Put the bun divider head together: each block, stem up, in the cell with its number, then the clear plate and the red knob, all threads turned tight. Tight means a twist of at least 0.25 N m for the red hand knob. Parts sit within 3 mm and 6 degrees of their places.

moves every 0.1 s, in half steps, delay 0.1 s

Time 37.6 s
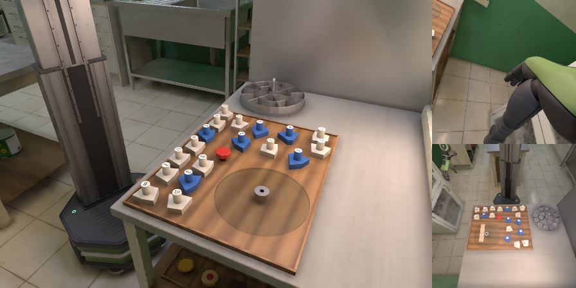C534 R375583377500600500564500423096t515488623i521606624m504606625r487607622e323473412

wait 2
Ri501500500r500489501
Ri502500500m501500500r500458494
Rm502500500r502437467
Rm502500500r503451448
Ri501500500r502480459
Rr501497481
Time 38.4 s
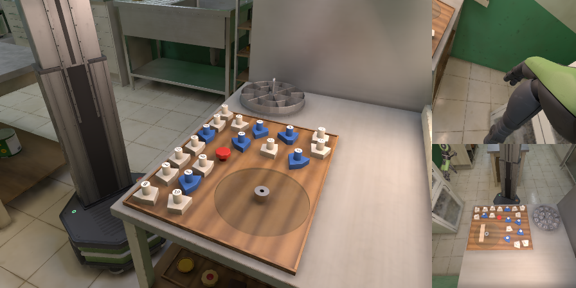C534 R375583378500600500564500423096t515488623i523606624m506606625r490540580e323473412

Rr500499493
Rr500500495
R500494500e500494500
R500482500e500482500
R500468500e500470500
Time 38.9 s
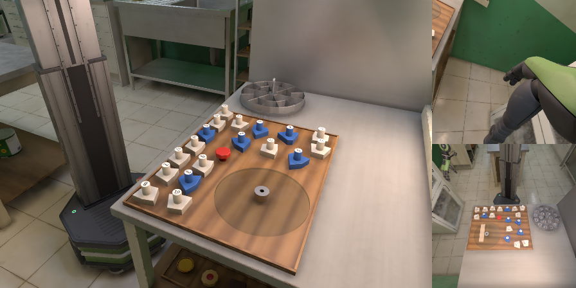C534 R375582377500600500564500423096t515488623i524605624m506606625r490540567e323472412

R501466502e500468500
R501478502e500478500
Re500492500
R500500500
hold
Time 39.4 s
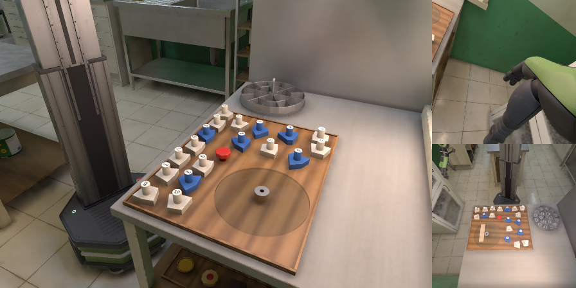C534 R375577378500600500564500423096t515488623i524605624m506606625r490540567e323467412

hold
hold
R476508506498508494500t500508501i500489501m500492500
R448518512497516488500t500512501i500485501m500488500
R429526516495522482500t500513501i500487500m500488500
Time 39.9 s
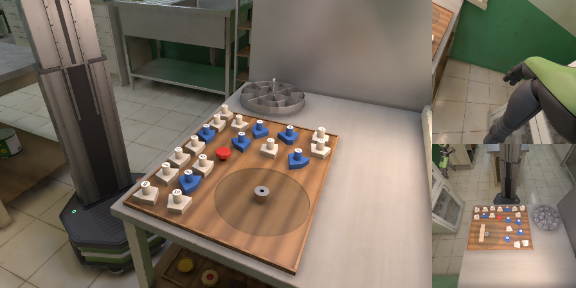C534 R373578378503600499560498420092t515493624i524598626m506601625r490540567e313472415

R427534517494524480500t500512500i500489500m500488500
R436542518492528481500t500513500i500488500m500488500
R448550515490530485500t500512500i500488500m500488500
R458550513491532489500t500512500i500488500m500488500
R464548511494536494500t500510500i500495500m500488500
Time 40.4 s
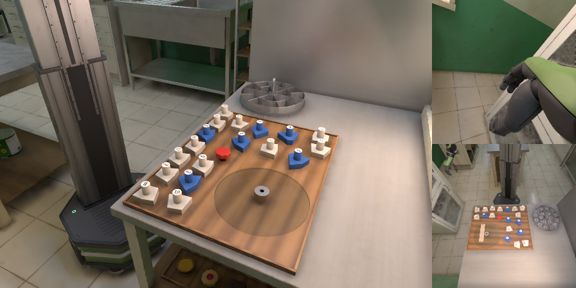C534 R356588382518598489538483409052t515513624i524578625m506582625r490540567e285504439

R468542509494538499500t500508500i500495500m500495500
R473536506498538504500t500502500m500496500
R478530503500536507500t500499500i500499500m500499500
R480524499501536509500t500505499i500497499m500495499r500500499
R481520496504536509500t500502500i500499500m500499500
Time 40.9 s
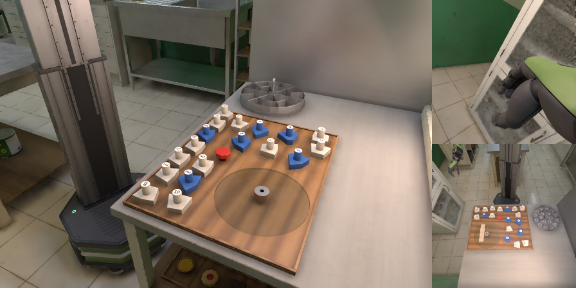C534 R348598383511598482505481402037t515520624i524571625m506572625r490540567e285529455

R481516496505536511500t500505499i500497499m500498499
R481516496507536510500t500499500i500501500m500501500
R483514497508536509500
R487512494508530509500i500502501
R489510495507524507500
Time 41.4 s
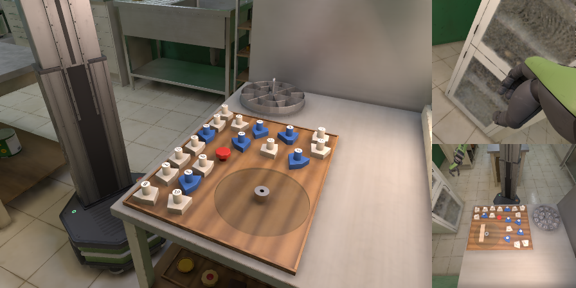C534 R343603383497599486474486404033t515523624i524571625m506571625r490540566e295545460

R493504497505514504500
hold
hold
hold
hold
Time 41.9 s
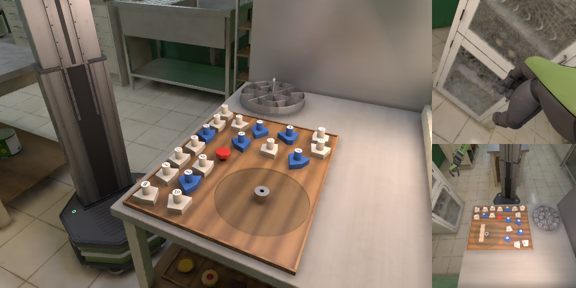C534 R341604382493599490467488407034t515523624i524571626m506571625r490540566e297547459

hold
B496500500
R500500500 B483500500
B467500500
B455500500
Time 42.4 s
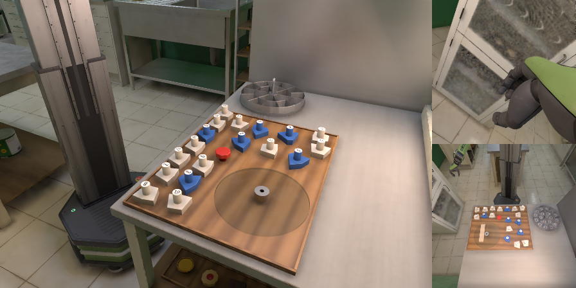C534 R338605386493599490467488406034t515523624i524571626m506571625r490540566e293547464

B452500500
B458500501
B471500501
B488500502
B499500508
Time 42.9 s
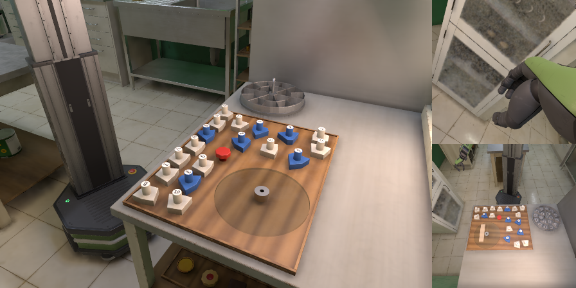C534 R325604402494599489467488406034t515523624i524571626m506571625r490540566e281547478

B502500520
R503500498 B501500535
B500500548
R501498502 B500500559
B500500567
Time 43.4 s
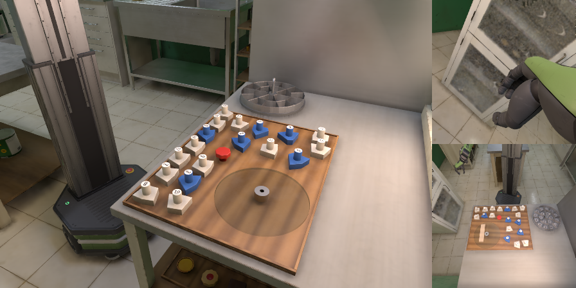C534 R347604398495599489480488403034t515523624i524571626m506571625r490540566e292547468

B500500573
R503500501 B500500575
B500500576
B500500573
B500500567
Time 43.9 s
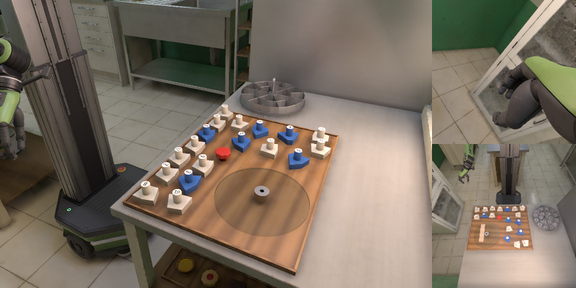C534 R389604401498599488507488401034t515523624i524571626m506571625r490540566e317547453

B500500559
B500500549
B500500537
R497500499 B500500523
B501500509
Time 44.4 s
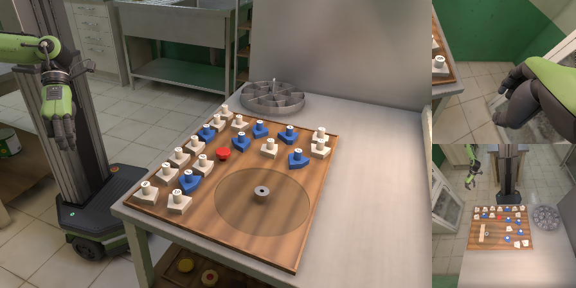C534 R413604408500599488524488404034t515523624i524571626m506571625r490540566e333547448

R496500501 B508500501
R497500499 B521500499
B536500499
B548500500
B556500500
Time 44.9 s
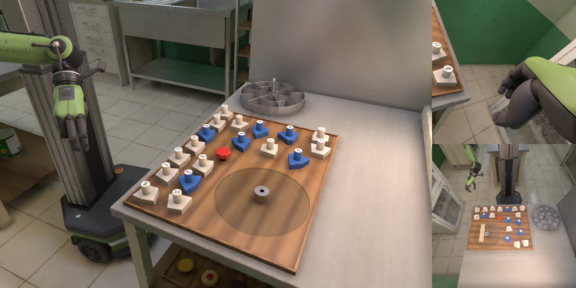C534 R425604404501599488524488404034t515523624i524571626m506571625r490540566e346547444

B560500501
B559500500
B553500500
B543500500
B530500500
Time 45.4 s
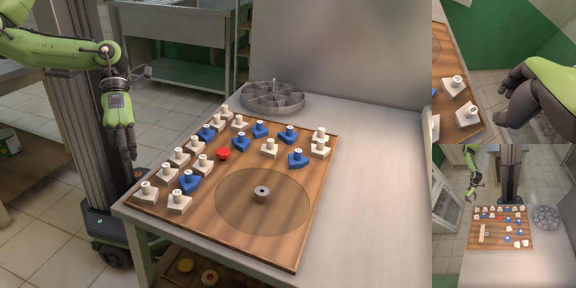C534 R454604395500599488524488404034t515523624i524571626m506571625r490540566e374547435

B515500500
hold
hold
hold
hold
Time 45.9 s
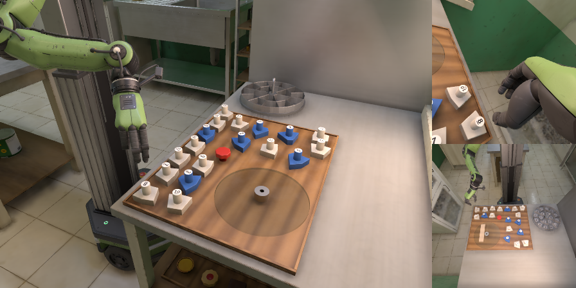C534 R457604394500599488524488404034t515523624i524571626m506571625r490540566e378547434

hold
hold
hold
R497526502504500499500
R498556501509500499500
